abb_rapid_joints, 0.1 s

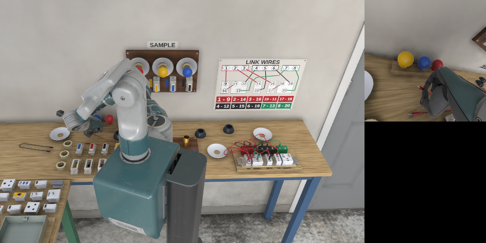R joints 89 55 -123 85 -123 85 -36, 523 -450 875, 8 -11 -99, -18 -98 10, 0, tips 18 39 106, 19 52 108, 7 44 67, -10 40 59, -21 40 53. Torso joints 751. Base. Camera -244 532 1916, 24 -74 -63, -94 -33 3
MoveAbsJ [88.6,55.0,-122.7,85.1,-122.6,84.8,-35.7], vmax, fine, tool0;
g_MoveTo 0.0;
Set_thumb [17.6,38.9,105.9];
Set_index [19.2,51.8,107.9];
Set_middle [6.6,43.9,66.5];
Set_ring [-9.6,40.1,58.7];
Set_little [-21.2,39.8,53.2];
Set_torso [751.4];
Set_base [0.0,0.0,0.0];

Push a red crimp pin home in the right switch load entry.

MoveAbsJ [88.6,55.1,-122.7,85.1,-122.6,84.8,-35.8], vmax, fine, tool0;
Set_thumb [21.8,64.4,86.4];
Set_index [25.1,26.7,85.8];
Set_middle [6.6,43.9,63.5];
Set_ring [-9.7,40.9,57.3];
Set_little [-21.2,40.8,51.2];
Set_base [-0.1,-0.1,0.0];
